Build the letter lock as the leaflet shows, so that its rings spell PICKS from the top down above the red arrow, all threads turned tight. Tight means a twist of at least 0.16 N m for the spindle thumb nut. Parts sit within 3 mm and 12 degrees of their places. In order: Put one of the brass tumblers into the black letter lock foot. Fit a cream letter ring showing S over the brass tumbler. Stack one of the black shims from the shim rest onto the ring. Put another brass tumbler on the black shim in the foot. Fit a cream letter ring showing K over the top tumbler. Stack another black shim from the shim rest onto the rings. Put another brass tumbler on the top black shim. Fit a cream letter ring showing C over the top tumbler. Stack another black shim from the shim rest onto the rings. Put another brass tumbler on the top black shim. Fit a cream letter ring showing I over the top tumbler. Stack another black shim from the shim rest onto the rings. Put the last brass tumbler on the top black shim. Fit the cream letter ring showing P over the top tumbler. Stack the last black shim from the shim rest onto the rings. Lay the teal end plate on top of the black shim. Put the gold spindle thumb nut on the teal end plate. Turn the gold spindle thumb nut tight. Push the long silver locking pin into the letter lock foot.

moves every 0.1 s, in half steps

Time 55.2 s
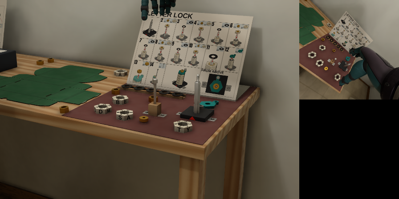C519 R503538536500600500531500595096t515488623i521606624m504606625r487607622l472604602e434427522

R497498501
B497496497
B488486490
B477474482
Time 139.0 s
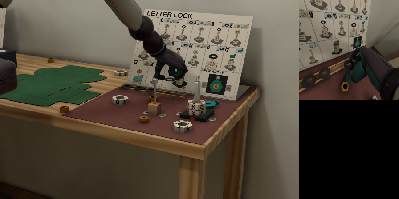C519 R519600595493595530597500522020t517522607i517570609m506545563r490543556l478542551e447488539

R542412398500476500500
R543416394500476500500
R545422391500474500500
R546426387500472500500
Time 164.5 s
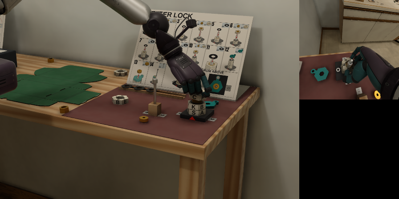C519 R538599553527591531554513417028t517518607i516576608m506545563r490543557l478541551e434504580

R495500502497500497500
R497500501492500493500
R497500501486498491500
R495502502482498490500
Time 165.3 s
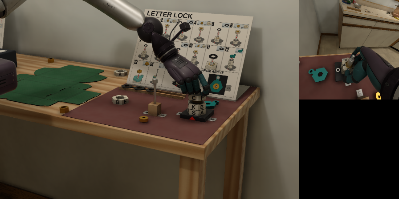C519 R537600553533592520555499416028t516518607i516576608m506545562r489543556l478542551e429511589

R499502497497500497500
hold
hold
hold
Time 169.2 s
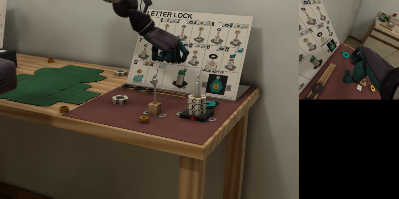C519 R517585585513594531594498465028t516517607i516577608m506544574r490540566l478539560e417479571

R447548585497450503500
R447554585497450501500
R447562585497450501500
R451570580497454501500
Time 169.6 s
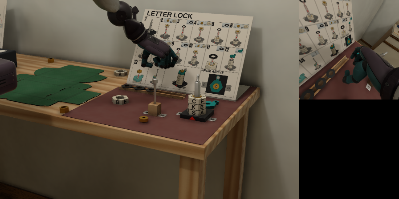C519 R509593599504595532600499491028t516517607i516577608m506544574r490540566l478539560e425479564

R455576573497458501500
R465574558499468502500
R474566538499478502500
R484548520
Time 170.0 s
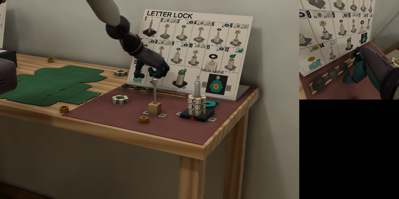C519 R502605609497595530599500511028t516517607i516577608m506544574r490540566l478539560e434484561

R493528508
hold
hold
hold
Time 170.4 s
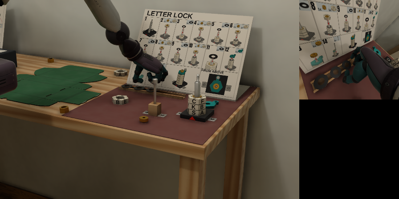C519 R502609610496595530599500513028t516517607i516577608m506544574r490540566l478539560e436487562

hold
R505512504501498498500
R512526508
R512538508
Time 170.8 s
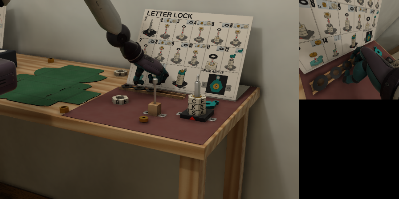C519 R503611611496595531599500514028t516517607i516577608m506544574r490540566l478539560e438488562

R509538505
R502530501
R501518498
R501508498
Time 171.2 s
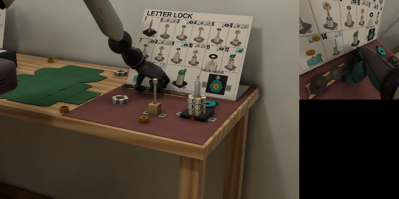C519 R504616612496595531599500514028t516517607i516577608m506544574r490540566l478539560e441492563

hold
hold
Rt500505500i500495500
hold
R498500499t500505500i500495500
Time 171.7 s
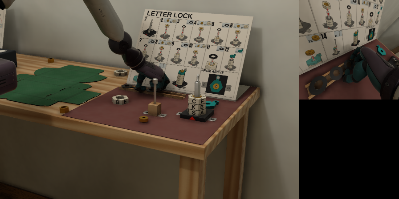C519 R504616612496595531599500514023t516520607i516573608m506544574r490540566l478539560e441493563

Ri501495500
hold
hold
Rt500502499i500495498
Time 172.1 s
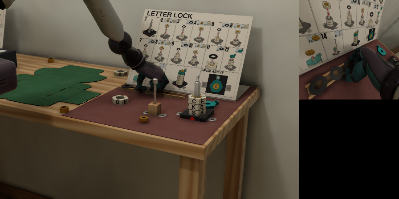C519 R504616612496595531599500514020t516522607i517570608m506544574r490540566l478539560e441493563

Rt501511496i502488494m500500497r500500497l501500498
Rt502518493i504481490
Rt501517494i503482491m500500497r500500497l501500497
Rm500500497r500500497
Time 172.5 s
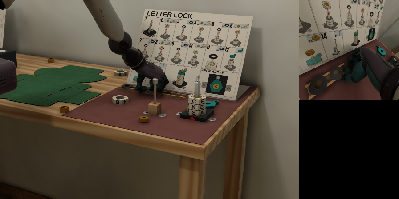C519 R504616612496595531599500514020t517522607i518569608m506544571r490540563l479539557e441493563

Rt501516494i502483492m500500497l501500497
Rt501515495i503484493m500500497r500500497
Rt501514495m500500497l500500498
Rt501513495i503485494m500500497r500501497l500500498
